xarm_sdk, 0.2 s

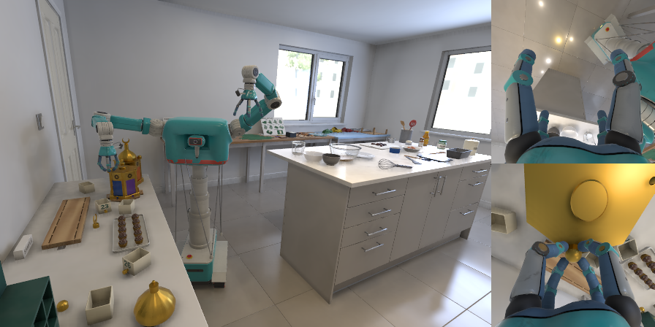R 438 -411 175, 0 0 -100, 93 37 0, 25, tips 0 -19 123, 19 0 124, 0 20 123, -20 0 123. L 377 319 483, 0 0 -100, 0 -100 0, 126, tips 0 73 123, 73 0 123, 0 -73 123, -73 0 123. Base. Camera 1714 241 577, -96 5 -27, 4 100 4
right.set_servo_cartesian([438.4, -410.9, 174.7, -179.8, -0.2, 111.9])
right.set_gripper_position(168)
right.move_thumb(0.0, -18.8, 123.3)
right.move_index(18.8, 0.0, 123.7)
right.move_middle(0.0, 19.6, 123.2)
right.move_ring(-19.5, 0.0, 123.3)
left.set_servo_cartesian([377.5, 318.6, 483.3, 179.8, 0.0, 0.2])
left.set_gripper_position(850)
left.move_thumb(0.0, 72.7, 123.1)
left.move_index(72.8, 0.0, 123.1)
left.move_middle(0.0, -72.8, 123.1)
left.move_ring(-72.8, 0.0, 123.1)
base.move(0.0, 0.0, 0.0)

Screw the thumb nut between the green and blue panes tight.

right.set_servo_cartesian([439.0, -410.9, 174.7, -179.7, -0.2, 105.3])
right.set_gripper_position(47)
right.move_thumb(0.0, -13.9, 123.4)
right.move_index(14.9, 0.0, 123.6)
right.move_middle(0.0, 14.7, 123.2)
right.move_ring(-14.1, 0.0, 123.4)
